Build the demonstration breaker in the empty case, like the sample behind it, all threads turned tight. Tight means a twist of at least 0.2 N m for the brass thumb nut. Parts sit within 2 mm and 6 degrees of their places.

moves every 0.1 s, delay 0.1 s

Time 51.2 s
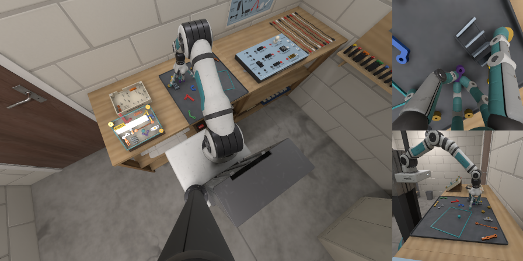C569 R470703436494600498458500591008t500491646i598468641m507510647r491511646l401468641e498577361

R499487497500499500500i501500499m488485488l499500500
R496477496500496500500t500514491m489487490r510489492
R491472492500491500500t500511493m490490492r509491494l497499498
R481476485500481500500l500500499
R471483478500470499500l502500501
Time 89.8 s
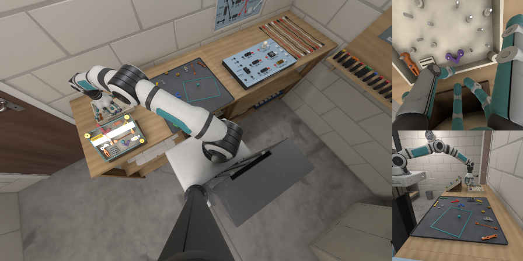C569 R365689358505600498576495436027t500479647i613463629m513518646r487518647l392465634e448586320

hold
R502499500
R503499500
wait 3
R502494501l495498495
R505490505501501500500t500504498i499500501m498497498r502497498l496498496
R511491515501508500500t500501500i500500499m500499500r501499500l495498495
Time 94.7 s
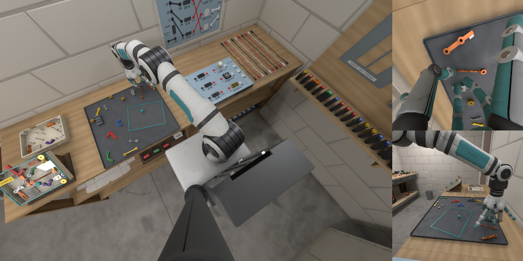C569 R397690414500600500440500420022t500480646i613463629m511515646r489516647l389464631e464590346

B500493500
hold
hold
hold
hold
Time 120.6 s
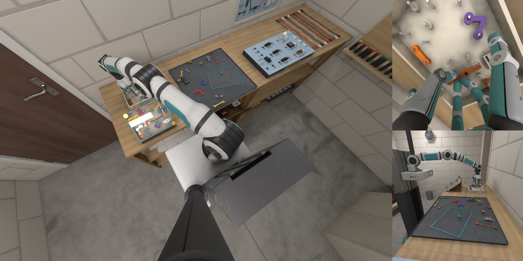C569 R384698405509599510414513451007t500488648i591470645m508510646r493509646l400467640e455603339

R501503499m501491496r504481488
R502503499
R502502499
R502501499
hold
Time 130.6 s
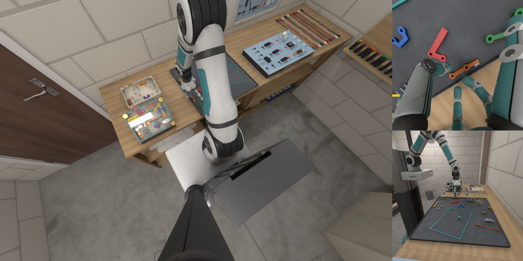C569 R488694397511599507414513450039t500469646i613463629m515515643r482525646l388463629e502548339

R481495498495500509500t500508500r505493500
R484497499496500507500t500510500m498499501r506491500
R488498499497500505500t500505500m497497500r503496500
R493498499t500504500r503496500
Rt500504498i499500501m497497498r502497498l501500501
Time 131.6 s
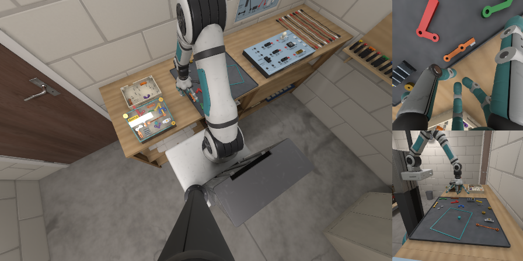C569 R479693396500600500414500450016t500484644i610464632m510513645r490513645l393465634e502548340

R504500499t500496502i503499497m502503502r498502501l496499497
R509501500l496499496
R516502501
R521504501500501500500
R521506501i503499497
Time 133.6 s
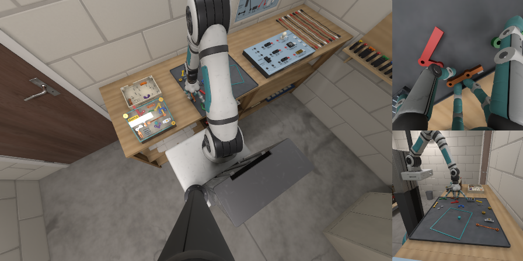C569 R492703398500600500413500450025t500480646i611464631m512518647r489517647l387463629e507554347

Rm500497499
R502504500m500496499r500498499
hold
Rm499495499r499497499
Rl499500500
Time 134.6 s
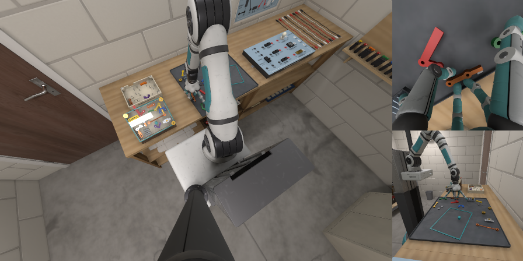C569 R492703399500600499413499450024t500480646i611464630m512517647r488515646l388464630e507554347

hold
Rt500502500i501500499m500498499r502498500
Rt500505500m500499500r503497500
hold
Rt500505500r503496500
Rt500506500m501499500r503496500
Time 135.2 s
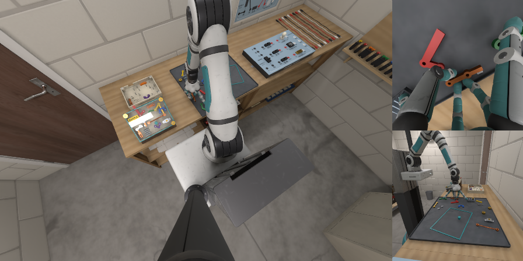C569 R492703399500600500413500450019t500484647i610464632m511517647r490514647l389464631e506554347

Rr503496500
Rt500507499r503495500
Rr501499500
Rt500508495i502500498m496495497r503495496l500500499
Rt500515490i499500501m493490494r507490492l503501502
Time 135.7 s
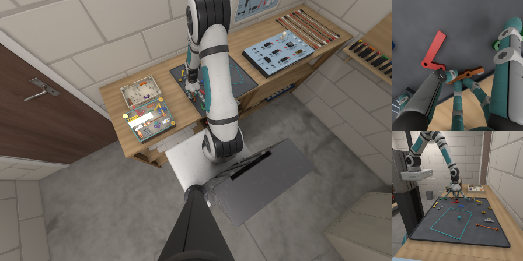C569 R493703399501600501413501450013t500488648i610464632m511515647r493510647l389464631e506554347

Rt500519487i496501504m491487491r509486489l505502505
Ri494502505m494490494l506502504
Rt500517489i493502505r507486491l505501503
Rt500517490i494502505m496492496r506486491l505501504
Ri494502504l507502504
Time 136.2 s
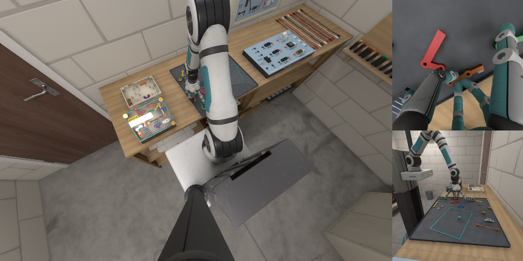C569 R493703399501600501413501450008t500489646i602467638m508512644r495510646l398467638e506554347

Ri494502504r506485491l506502504
hold
Ri496501502r505485491l505502503
R499498497
R499491497i497501502
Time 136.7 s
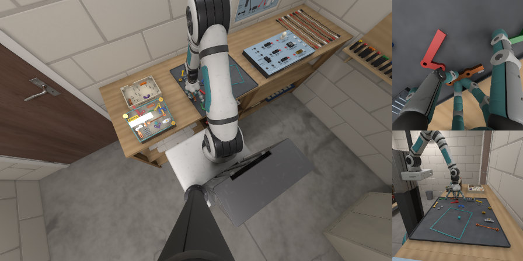C569 R493703399500600500413501450008t500489647i595469642m508512645r494510646l406470643e506554347

R497481499t500517489i496501502r505484491l503501501
R492472500
R479473501i499501500l502501501
R462480502i499501500r505484490l502501501
R448488503500501499500i498501501r504483490
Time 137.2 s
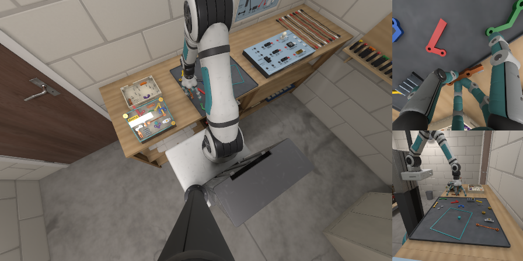C569 R483692399500600500413500450008t500489646i592470644m508512645r494510646l410471645e503548340

R438494503
R433497503501501499500
R432498504
R432498504501501500500
R433498504501501499500t499517489i499500500m498492496
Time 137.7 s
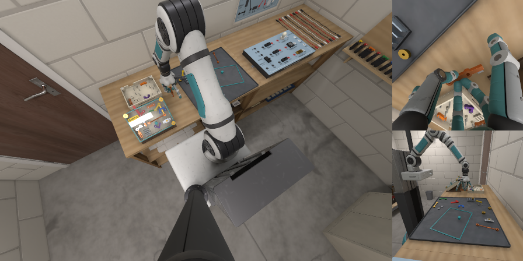C569 R447690401503600501412503452008t500489647i590471645m508512645r494510646l411471645e486556340

R433498504
R433498504500501500500t499517489r504482489
R433498504501501500500
R433498504501501500500
R439498503501501500500
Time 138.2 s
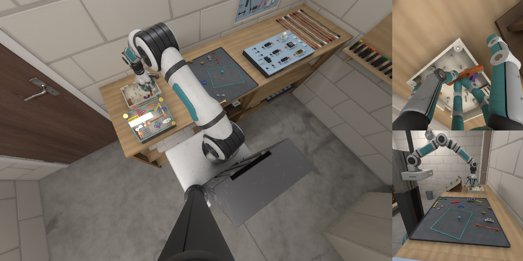C569 R409689404506600502412506454008t500489647i589471645m508512645r494509646l411471645e468574341

R448498503
R455499503501500500500t499517489m499493497
R463502503
R472505502
R485506502
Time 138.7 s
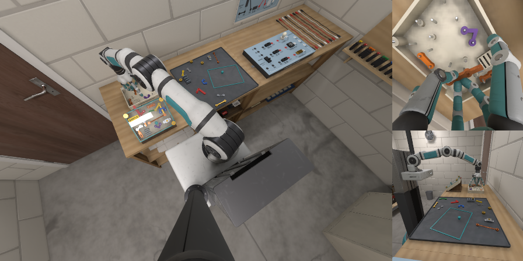C569 R386691405507600503411508454008t500489647i589471645m508512645r494509646l411471645e457598341

R495505500
R500503500
R502502499
Rt499517489m500493497r503481489
Rt499517489
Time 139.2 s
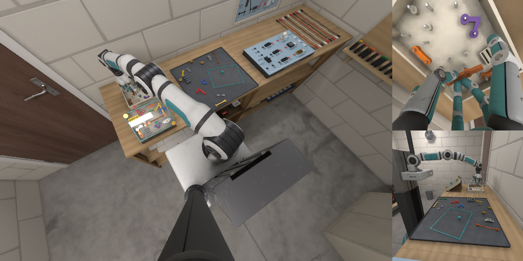C569 R384693405506600503411507454008t500489647i589471645m508512645r494509646l411471645e456602341

Rt499518489
Rt499518489
Rt499518489m501494498
Rt499518489
Rt499518488
Rt499518488
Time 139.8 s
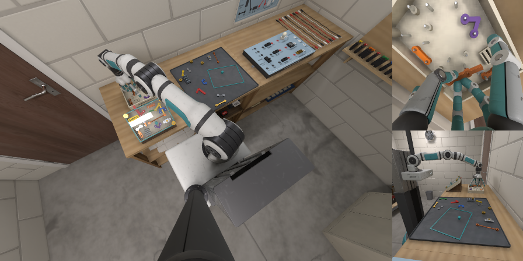C569 R384693405506600503411507454008t500489647i589471645m508512645r493509646l411471645e456602341

Rt499518488
Rt499518488m501494498
Rt499518488
Rt499518488r503481488
Rt499518488m502494498
Rt499518488
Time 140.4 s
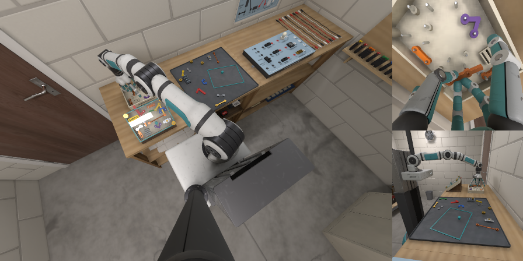C569 R384693405506600503411507454008t500489647i589471645m508512645r493509646l411471645e456602341

R503499500499498500500t499518488
R503500500498496500500t499518488
R502500500498494500500t499518488
R502500501498494501500t498518488
R502500501497494501500t498518488
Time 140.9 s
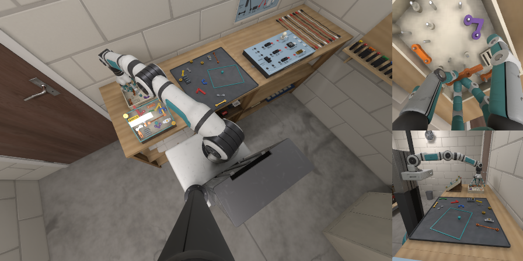C569 R384694406506600501415505447008t500489647i589471645m509512645r494509646l411471645e457604342

R502500501497494500500t498518488
R502500500t498518489
R503501499500499500500t498518489
R502501499t498518489
R502502499t498518488m502495499
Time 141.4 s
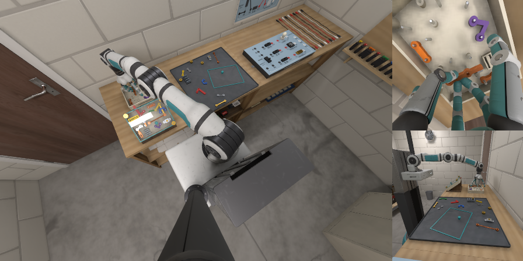C569 R384695406506600499418504442008t500489647i589471645m509512645r494509646l411471645e457608342

R502503499t498518488
R502503499t498518488
R502503499t498518488
R502504499t498518488r503481489
R502504499t498518488
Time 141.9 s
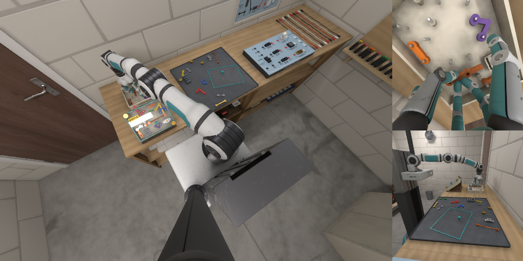C569 R384698406506600499418504442009t500489647i589471645m509512646r494509646l411471645e457610342

R502503499t498518488
R502502499t498518488m503494498
R502503499t498518488
R502502499t498518488
Rt498518488m502495499
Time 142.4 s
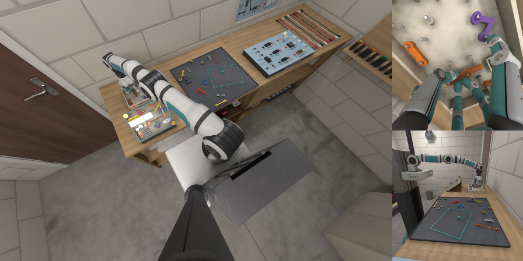C569 R384700406506600499418504442009t500489647i589471645m509512645r494509646l411471645e456612343

Rt498518488
Rt498518488
Rt498516490m501496498r504484490
Rt499507496m501498499r501493496
Rt500499500m501500500r499500500
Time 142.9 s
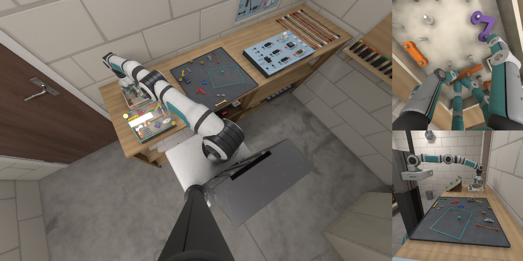C569 R384700406506600499418504442009t500489647i589471645m509513645r494510646l411471645e456612343

Rm501500500r499500500
Rm501501500r499500500
Rt500500499m501501500r499501500
Rt500499499m502502500r498502499
Rt500498499
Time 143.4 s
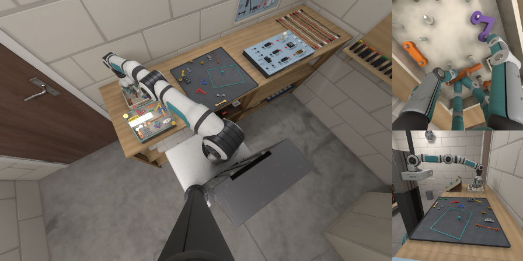C569 R384700406506600499418504442013t500486647i589471645m510514645r492511646l411471645e456612343

Rt500496500i508497496r498502500l492497496
Ri515495491m500501501l485495491
Ri516495491m500500501r499501501l482494488
R502497499i515495490m499499501r499501501
R502493499i510497492l490497492
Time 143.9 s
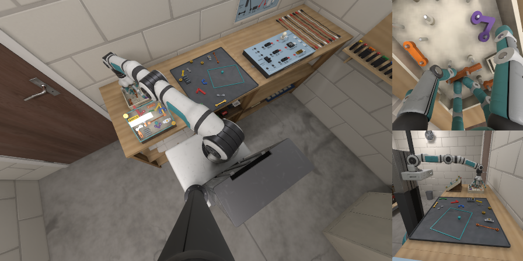C569 R384700406506600499418504442019t500483647i606465635m511515647r490513646l394466635e456612343

R502488499i506498495l493498495
R502483499r499501500l495498496
R504477500500502500500
R509475499500506500500i504499496
R520479500501512500500i503499497
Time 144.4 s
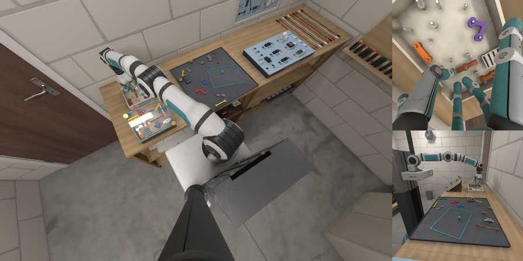C569 R386691406506600499416504446019t500483647i611464631m510514647r489514646l387463629e458602342

R531487500501518500500
R540492500501524500500i503499497
R549496501501532500500
R556498501502538500500
R559499500502543500500
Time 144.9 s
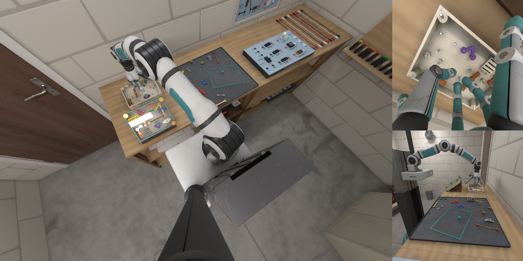C569 R408687407505600499400505495019t500483647i612464630m510514647r489515646l387463629e468577342

R559499499502546500500
R558499497502547499500
R555499495502547499500
R552499494502547500500
R551500493501548500500
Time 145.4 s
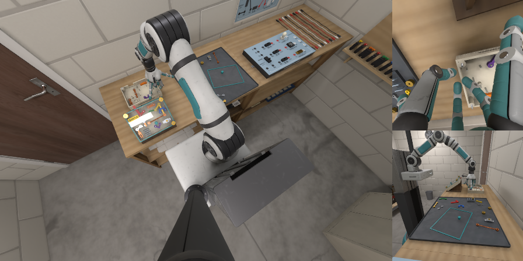C569 R438687405503600499433503575019t500483647i612464630m510514647r489515646l387463629e483560341

R551500491501548500500
R550500490501547499500
R549499490501547499500
R548500489502548500500
R547500488502548500500
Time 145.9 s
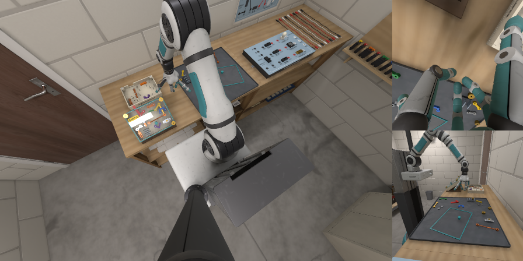C569 R465688400502600499518500598019t500483647i612464630m510514647r489515646l387463629e496550339

R547499488501547500500
R548499488501547500500
R548500487501547500500
R548500485501547500500
R549500485501548500500
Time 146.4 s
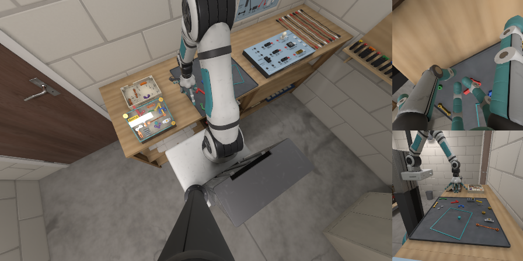C569 R491688393501600500588499547019t500483647i612464630m510514647r489515646l387463629e508543335

R551500484500548500500
R552501483500547500500
R554501483500547500500
R556500483500547499500
R558500482500545499500
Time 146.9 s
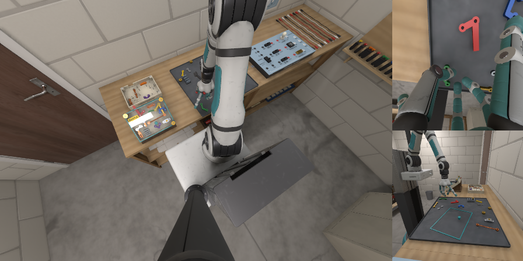C569 R519689384500600499591500459019t500483647i612464630m510514647r489515646l387463629e521539331

R558501481500542500500
R552503483500535500500
R543504486500527499500
R529507490500517499500
R517509495500508499500
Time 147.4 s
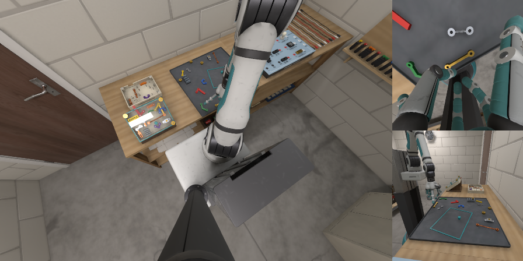C569 R544691376499600500552500415019t500483647i612464630m510514647r489515646l387463629e533539329

R508507498500503499500
R503503499
hold
hold
hold
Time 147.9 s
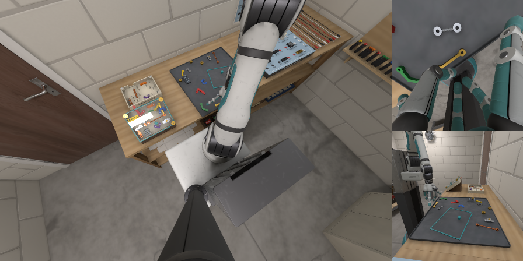C569 R546693376500600500550500413019t500483647i612464630m510514647r489515646l387463629e535540331

hold
R499500500
R498500500
hold
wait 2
R500501502
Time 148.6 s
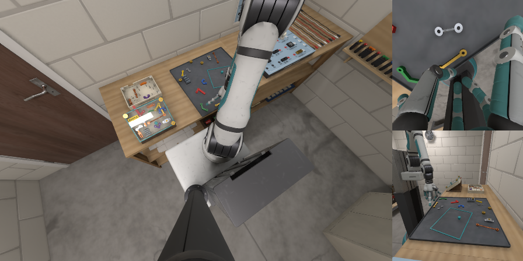C569 R546693376500600500550500413019t500483647i612464630m510514647r489515646l387463629e534540331

R500502507
R501504512500499500500
R501506515
R501508515
R501509512
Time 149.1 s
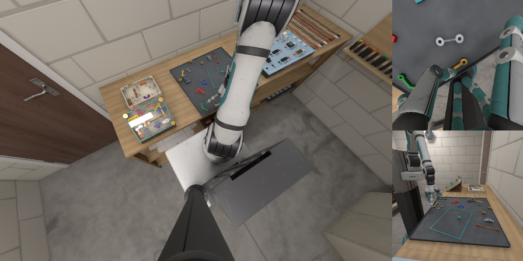C569 R546696383500600500551500414019t500483647i612464630m510514647r489515646l387463629e535544336

R501511506
R500512503
R500510500
R500505500
R500503500
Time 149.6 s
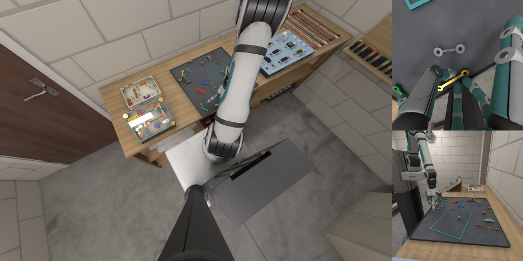C569 R546702385500600500551500414019t500483647i612464630m510514647r489515646l387463629e536548341

R499502501
R499502501
R499503502
R498503502m501500500
R498502501
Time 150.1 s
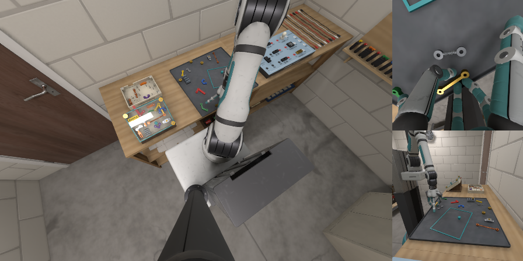C569 R546703386500600500551500414019t500483646i612464630m510515647r489515646l387463629e536549343

R498503501t500499500
R498503502
R499503501
Rm501497500
hold
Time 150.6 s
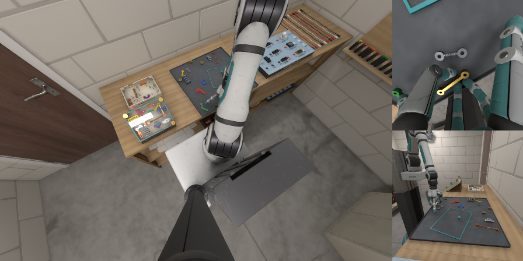C569 R545703387501600500550499414021t500482646i612464630m510517647r489515646l387463629e535549343

Rm501496500
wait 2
Rt500503500i501500499m499496500r502497500
Rt500504500m498495500r503496500
Rt500504500
R499504500t500504501m498494500r503495500
Rt500504500m497494499r503495499
Rt500505500m497494499r503495500
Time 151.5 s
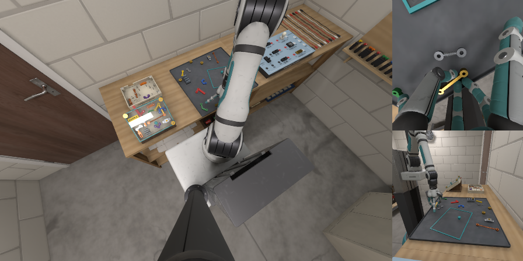C569 R546703387501600500550499414012t500488647i611464631m509515648r492511647l387463629e535549343

Rm497493499r501499500
Rt500500499r500500499
Rt500500499m497493499
Rm497494499
Rm497495500
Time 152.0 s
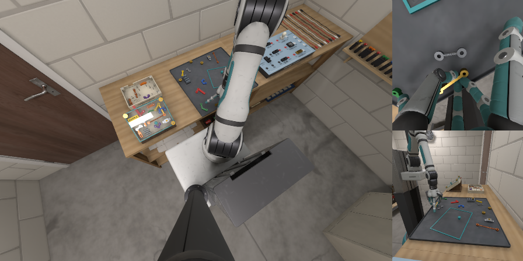C569 R545703387501600500551499414007t500488647i611464631m506509647r492510647l387463629e535549343

Rt500504498m498497498r502497498
Rt500511494i499500500m495493495r506492495l502501502
Rt500518488i497501503m492488490r510487490l506502505
Rt500518488i494502505m490486489r511486490l507502506
Ri495502504l506502505
